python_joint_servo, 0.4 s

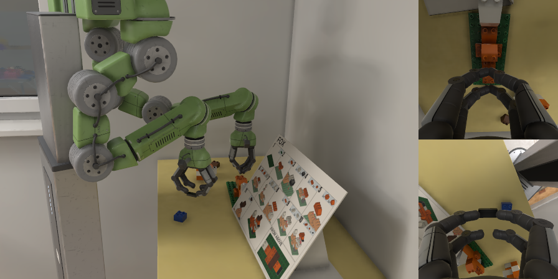R joints 1 -63 46 131 120 148 -9, 209 -200 115, 0 0 -100, -61 80 0, 25, tips 19 -21 131, 18 21 131, -18 15 129, -18 -15 129. L joints -34 3 54 48 49 -133 57, 472 -70 91, 0 0 -100, -90 44 0, 0, tips 18 5 146, 18 -4 145, -18 -2 143, -18 6 146. Torso joints 690. Base. Camera -289 -1140 654, 48 82 -33, 87 -50 1
right.servo_j([0.021, -1.107, 0.796, 2.286, 2.088, 2.590, -0.156])
right.gripper.move(0.025)
right.move_thumb(0.019, -0.021, 0.131)
right.move_index(0.018, 0.021, 0.131)
right.move_middle(-0.018, 0.015, 0.129)
right.move_ring(-0.018, -0.015, 0.129)
left.servo_j([-0.599, 0.055, 0.946, 0.832, 0.856, -2.323, 0.995])
left.gripper.move(0.000)
left.move_thumb(0.018, 0.005, 0.146)
left.move_index(0.018, -0.004, 0.145)
left.move_middle(-0.018, -0.002, 0.143)
left.move_ring(-0.018, 0.006, 0.146)
torso.move(0.690)
base.move(0.000, 0.000, 0.000)

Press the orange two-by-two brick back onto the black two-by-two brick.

right.servo_j([0.020, -1.107, 0.795, 2.286, 2.088, 2.590, -0.155])
right.gripper.move(0.010)
right.move_thumb(0.019, -0.017, 0.130)
right.move_index(0.018, 0.014, 0.128)
right.move_middle(-0.018, 0.015, 0.130)
right.move_ring(-0.018, -0.016, 0.130)
left.servo_j([-0.643, 0.071, 0.939, 0.812, 0.844, -2.303, 1.026])
left.move_thumb(0.018, -0.010, 0.137)
left.move_index(0.018, 0.014, 0.134)
left.move_middle(-0.018, 0.013, 0.135)
left.move_ring(-0.018, -0.013, 0.134)
